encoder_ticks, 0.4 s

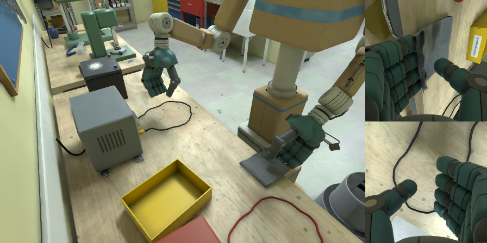R joints 19 10 101 22 -106 72, 516 -205 1041, 17 20 -96, 51 -86 -9, 30, tips 0 -29 180, 43 26 183, 14 26 183, -14 26 183, -43 26 183. L joints -42 -3 116 31 -32 143, 317 255 927, 76 -8 -64, 64 -3 77, 21, tips 0 27 180, 43 -20 183, 14 -20 183, -14 -20 183, -43 -20 183. Torso joints 747. Camera 823 552 1514, -36 -69 -63, -87 50 -6
2259,2159,3198,2299,837,2867,30,0,-29,180,43,26,183,14,26,183,-14,26,183,-43,26,183,1575,2009,3370,2403,1688,3679,21,0,27,180,43,-20,183,14,-20,183,-14,-20,183,-43,-20,183,747

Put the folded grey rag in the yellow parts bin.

2259,2159,3198,2299,837,2867,30,0,-30,180,43,27,183,14,27,183,-14,27,183,-43,27,183,1571,2010,3362,2416,1697,3665,9,0,22,180,43,-12,183,14,-12,183,-14,-12,183,-43,-12,183,747
